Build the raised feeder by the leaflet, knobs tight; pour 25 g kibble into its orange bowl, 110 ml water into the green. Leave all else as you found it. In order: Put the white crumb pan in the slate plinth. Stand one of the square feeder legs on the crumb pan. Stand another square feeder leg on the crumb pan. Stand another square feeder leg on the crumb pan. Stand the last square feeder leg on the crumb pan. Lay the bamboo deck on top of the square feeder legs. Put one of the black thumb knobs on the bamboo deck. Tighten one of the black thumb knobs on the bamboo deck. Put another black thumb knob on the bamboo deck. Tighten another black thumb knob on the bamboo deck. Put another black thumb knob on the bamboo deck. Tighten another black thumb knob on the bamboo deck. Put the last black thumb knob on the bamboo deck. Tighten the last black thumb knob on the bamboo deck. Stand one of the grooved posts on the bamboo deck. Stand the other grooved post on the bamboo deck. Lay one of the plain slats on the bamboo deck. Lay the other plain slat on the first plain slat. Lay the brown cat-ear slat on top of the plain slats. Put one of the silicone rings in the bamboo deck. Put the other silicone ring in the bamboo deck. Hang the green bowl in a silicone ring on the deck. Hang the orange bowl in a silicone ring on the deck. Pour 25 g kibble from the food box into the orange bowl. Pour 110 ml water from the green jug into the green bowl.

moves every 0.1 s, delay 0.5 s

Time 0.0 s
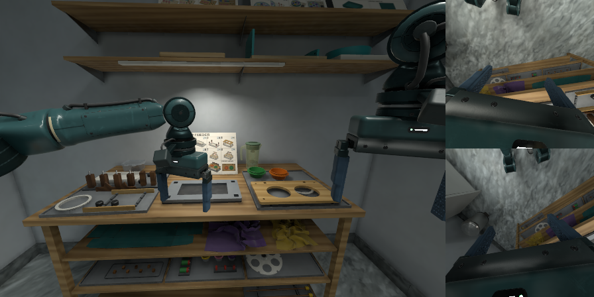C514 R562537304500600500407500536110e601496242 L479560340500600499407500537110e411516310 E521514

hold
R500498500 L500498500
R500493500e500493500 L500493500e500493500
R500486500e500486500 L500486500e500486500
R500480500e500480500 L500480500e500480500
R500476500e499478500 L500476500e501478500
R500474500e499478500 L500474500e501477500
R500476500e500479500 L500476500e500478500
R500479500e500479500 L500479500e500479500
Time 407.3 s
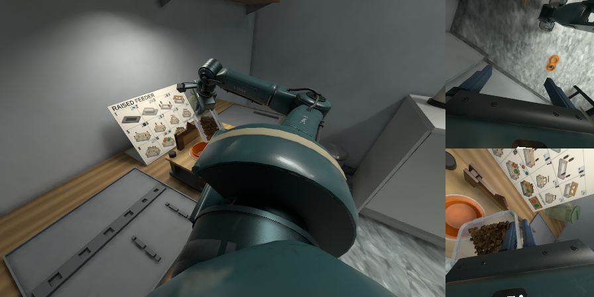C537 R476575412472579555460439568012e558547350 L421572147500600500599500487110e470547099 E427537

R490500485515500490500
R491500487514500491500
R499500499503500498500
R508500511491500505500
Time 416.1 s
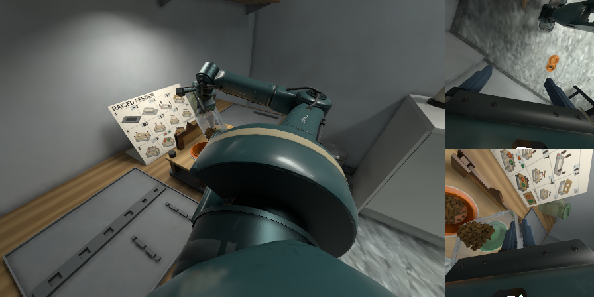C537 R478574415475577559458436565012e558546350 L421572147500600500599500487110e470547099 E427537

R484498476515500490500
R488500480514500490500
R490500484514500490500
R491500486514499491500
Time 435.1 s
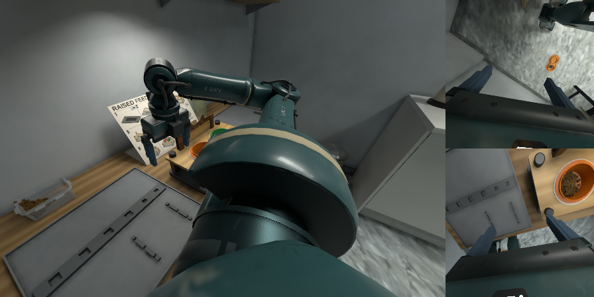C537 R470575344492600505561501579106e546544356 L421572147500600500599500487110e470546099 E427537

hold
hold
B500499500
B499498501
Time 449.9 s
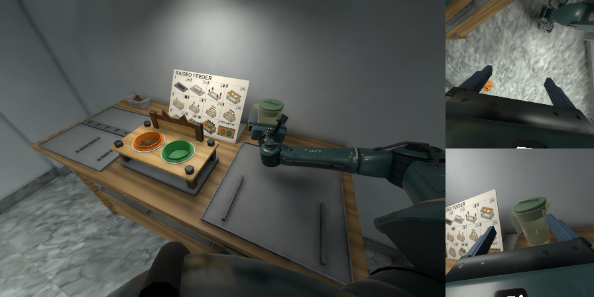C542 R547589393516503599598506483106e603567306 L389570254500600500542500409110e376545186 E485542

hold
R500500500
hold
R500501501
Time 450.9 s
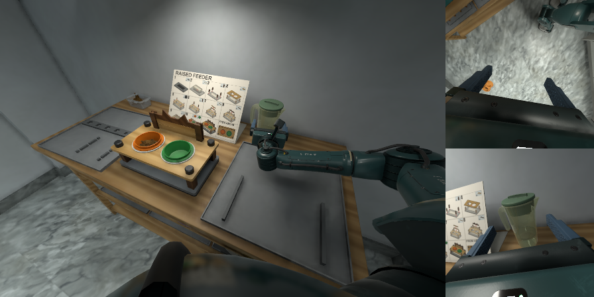C542 R550594393524505597597500476106e601569307 L389570254500600500542500409110e376545187 E485542

R500512501
hold
hold
hold
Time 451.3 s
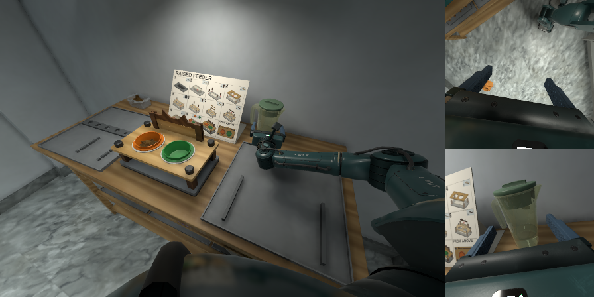C542 R552605402524506597597500476106e596573309 L389570254500600500542500409110e376545186 E485542

R503504510500502499500
R505507520500504499500
R505508526500504500500
R506508526500503500500
R507507525
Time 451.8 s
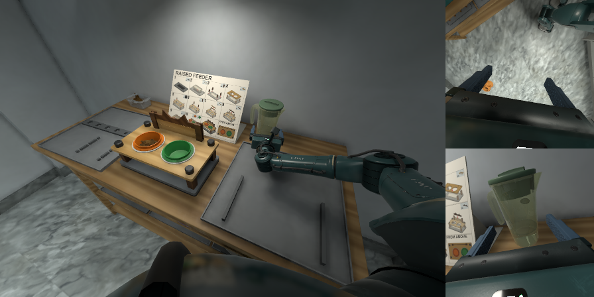C542 R552608402524506597597500476106e595574309 L389570254500600500542500409110e376545187 E485542

R507505524
R506503521
R505503517
R503502510
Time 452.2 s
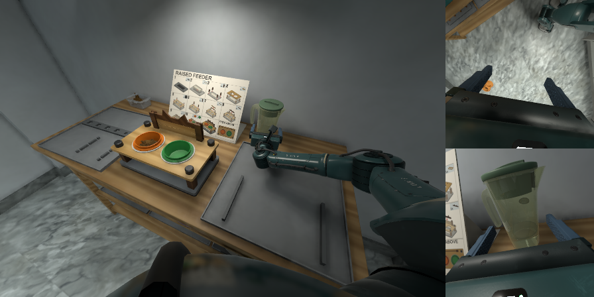C542 R554610410529505596596500471106e588576312 L389570254500600500542500409110e376545186 E485542

R501500503500500500500
hold
R501500500500500500460
R500501500500500500460
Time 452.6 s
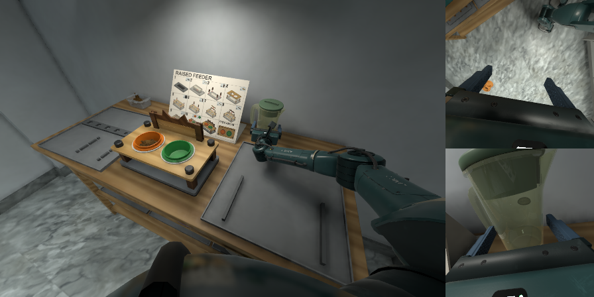C542 R557613420529505595596499471106e582577314 L389570254500600500542500409110e376545186 E485542

R500501500500500500460
R500500500500500500460
R500500500500500500490
R500500500500500500490
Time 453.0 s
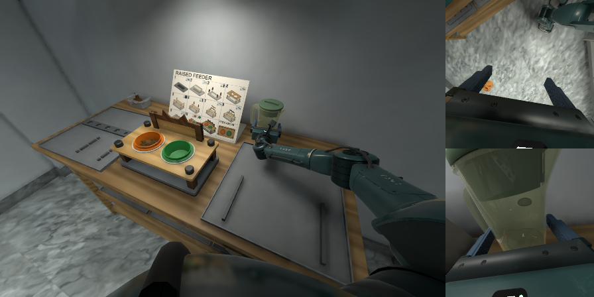C542 R558613422529505595596500471106e581577314 L389570254500600500542500409110e376545187 E485542

R500500500500500500490
hold
hold
hold
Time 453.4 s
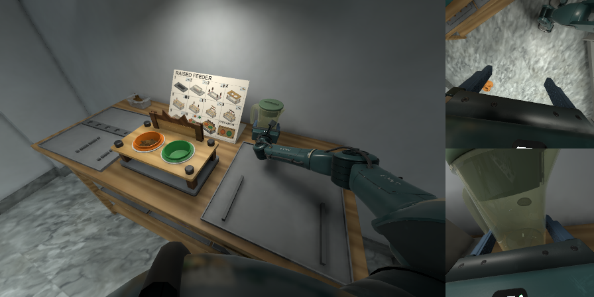C542 R558613422529505595596500471094e581577314 L389570254500600500542500409110e376545187 E485542

hold
R500484500
R500467500
R500449501
R500442500e518474504
R500440501
R498441500
R490444495501498501500
R480450490501495503500
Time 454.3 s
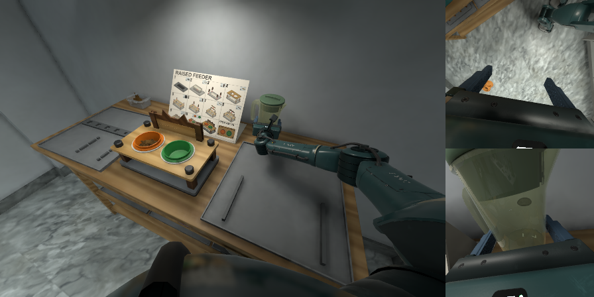C542 R558602421529506595596499471094e586572314 L389570254500600500542500409110e376545186 E485542

R467463482501492505500
R457475476500489506500
R451486473500487506500e500496501
R449491472501486507500e499498501
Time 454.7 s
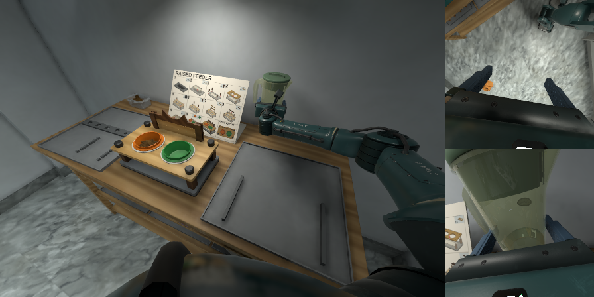C542 R556578421528506596596500472094e593562315 L389570254500600500542500409110e376545186 E485542

R447494471501486507500
R448494471500487507500
R447493471500486507500
R447493470500486507500
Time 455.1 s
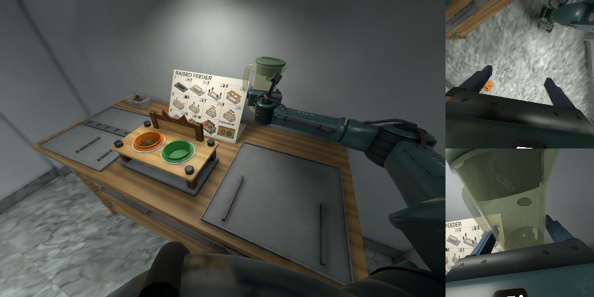C542 R539566411513508599599508486094e595558315 L389570254500600500542500409110e376545186 E485542

R447492470500486507500
R448492470500486507500e483503507
R449493470500487507500e482503507
R448492469500486508500e479504507
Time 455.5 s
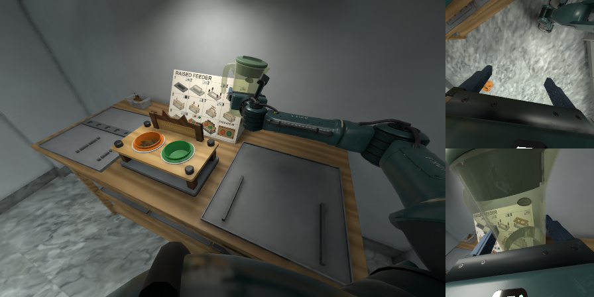C542 R517564399492508599598518507094e592560316 L389570254500600500542500409110e376545186 E485542

R448492469500486508500
R449492469500487507500
R448492468500486507500
R448492468500486507500
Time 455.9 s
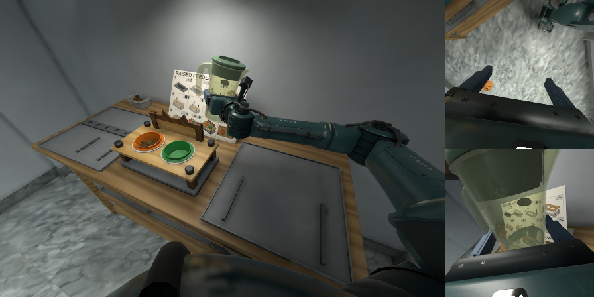C542 R495561386471507596593528526094e584562319 L389570254500600500542500409110e376545186 E485542

R449492469500486507500
R449492469500486507500
R450492468500487507500e469505501
R450494467500487507500e468505500
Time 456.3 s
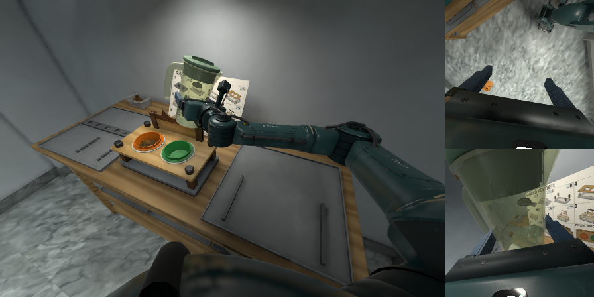C542 R473558373452503588582537543094e574564322 L389570254500600500542500409110e376545186 E485542

R452502469500487507500e469511496
R456513472500487507500e472518492
R468530479500491505500e481525488
R483546487500495502500
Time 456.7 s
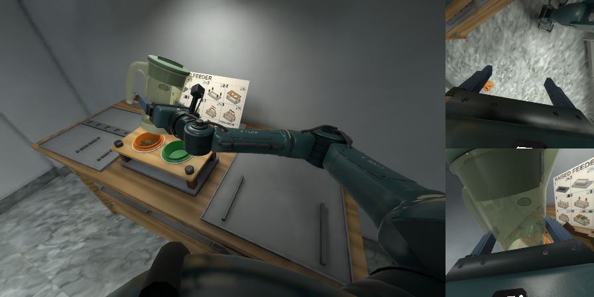C542 R451555360436497576567545558094e561567323 L389570254500600500542500409110e376545186 E485542

R494555494500498501500
R499555498
R500546499
R500533499
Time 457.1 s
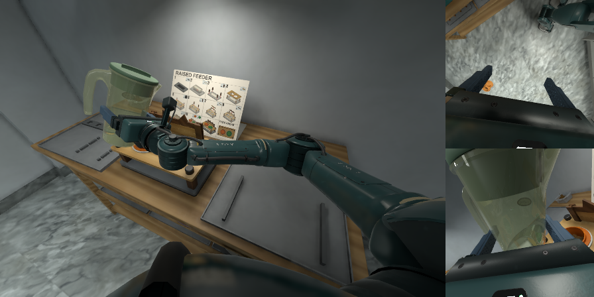C542 R433560348424491565552551569094e549574320 L389570254500600500542500409110e376545186 E485542

R499518498497500504500
R498508497494500508500
R497502497493500510500
R497502498493500511500
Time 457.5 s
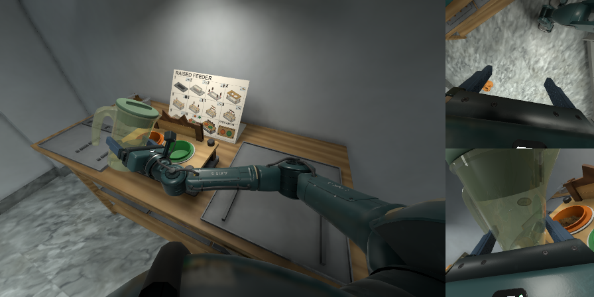C542 R431582347423490563551551570094e548587312 L389570254500600500542500409110e376545186 E485542

R498502499493500511500
R498501498493500510500
R498500498493500510500e495505493
R499500499493500510500
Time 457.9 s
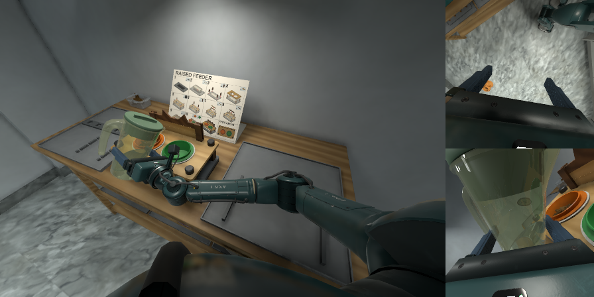C542 R430588346424487564545560566094e547593307 L389570254500600500542500409110e376545186 E485542

R499500499496500506500
hold
R500499500500500501500
hold
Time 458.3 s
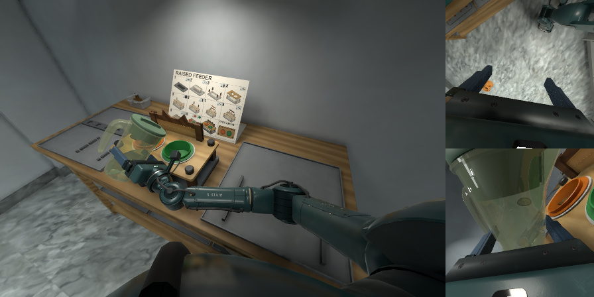C542 R429589346426483565535573559094e545597303 L389570254500600500542500409110e376545186 E485542

hold
hold
hold
hold
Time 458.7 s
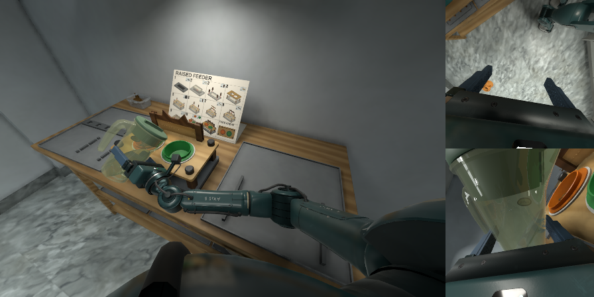C542 R429589346427481566531577556094e544598302 L389570254500600500542500409110e376545186 E485542

R500498499
hold
hold
hold
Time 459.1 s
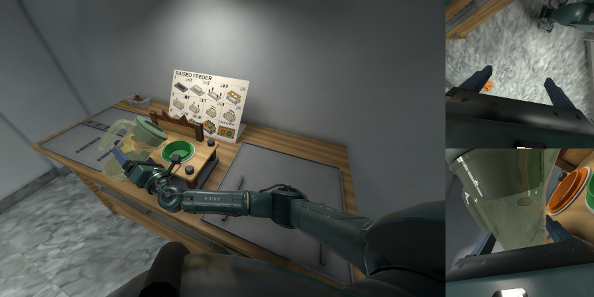C542 R429589346427481566531577556094e544598302 L389570254500600500542500409110e376545186 E485542

R500499501498500503500
R500499502496500506500
R500498502496500506500
R500497501496500506500
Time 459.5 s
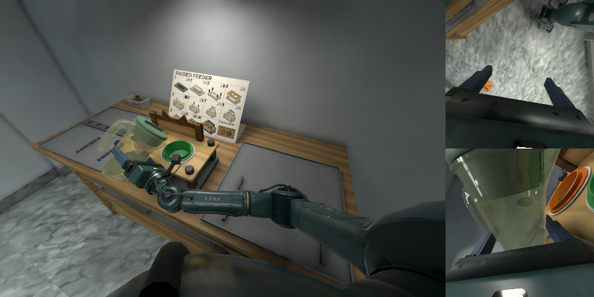C542 R429589346427481566531577556094e544598302 L389570254500600500542500409110e376545186 E485542

R500496500496500506500
R501495500495500507500
R501495500495500507500
R501496500496500506500
